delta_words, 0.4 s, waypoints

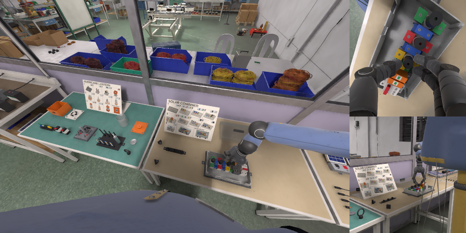R 373 813 268, 0 100 -1, -20 1 98, 24, tips 0 -24 176, 15 23 178, -15 23 178. Base. Camera 906, 0 77 64, 100 1 0

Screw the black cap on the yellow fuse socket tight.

R right 1 up 4 ccw 44 open 1t500501500i500500500m500499500 B500500500
